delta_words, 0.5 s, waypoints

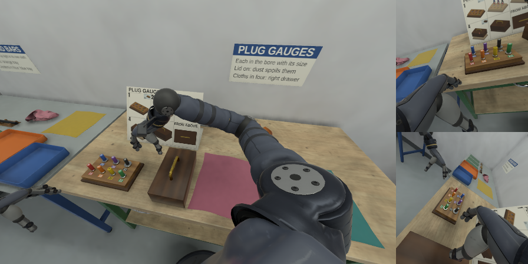R -184 375 328, 3 100 -5, -96 4 28, 77, tips 15 2 125, 23 93 125, 6 94 125, -10 40 66, -22 39 60. L -536 507 171, 32 94 7, 12 3 -99, 96, tips 15 12 123, 21 -106 124, 4 -106 125, -13 -107 122, -28 -104 102. Base. Head -41 41. Camera 1451, 0 66 75, 100 0 0

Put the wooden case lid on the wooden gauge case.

R right 79 down 29 near 18 tipaway 2 ccw 5 tipright 1 close 25t500512499i500485500m500484500r500500500l500500500 L right 0 B500500500
